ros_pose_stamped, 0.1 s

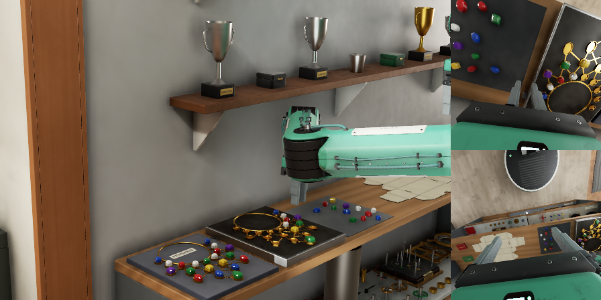R 402 -135 313, 0 0 -100, 0 100 0, 110. L 680 131 58, 0 0 -100, -12 99 0, 22. Camera -387 1483 671, 68 -68 -27, -71 -71 2
right_pose: {position: {x: 0.4019, y: -0.1353, z: 0.3128}, orientation: {x: -0.001, y: -1.000, z: 0.001, w: 0.001}}
right_gripper: {position: 0.1100}
left_pose: {position: {x: 0.6804, y: 0.1306, z: 0.0585}, orientation: {x: -0.061, y: 0.998, z: 0.001, w: 0.001}}
left_gripper: {position: 0.0220}

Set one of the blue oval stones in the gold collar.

right_pose: {position: {x: 0.4020, y: -0.1353, z: 0.3126}, orientation: {x: -0.001, y: -1.000, z: 0.000, w: 0.000}}
left_pose: {position: {x: 0.6612, y: 0.0866, z: 0.0585}, orientation: {x: -0.100, y: 0.995, z: 0.002, w: 0.001}}
